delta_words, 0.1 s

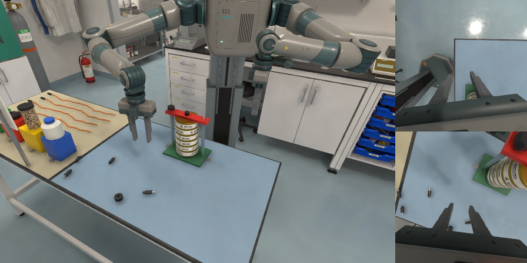R -216 550 738, 0 100 0, 98 0 -20, 48. L 242 443 808, 1 100 0, -30 1 -95, 56. Base. Camera 712, 1 57 82, 100 -2 0

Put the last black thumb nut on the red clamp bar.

R right 0 tipaway 0 L right 0 B499502553
